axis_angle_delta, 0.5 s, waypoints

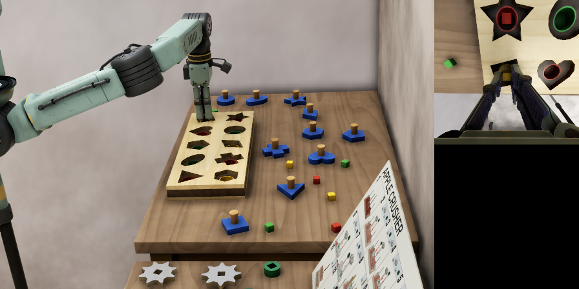R 636 401 62, 0 0 -100, 5 -100 0, 16. Base. Camera 998 -1342 751, -17 90 -41, 98 15 -8

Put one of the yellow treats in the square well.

position: 0.0 0.0 -0.7; rotation: 0.47 -0.76 0.44 0.1; gripper: 3.1
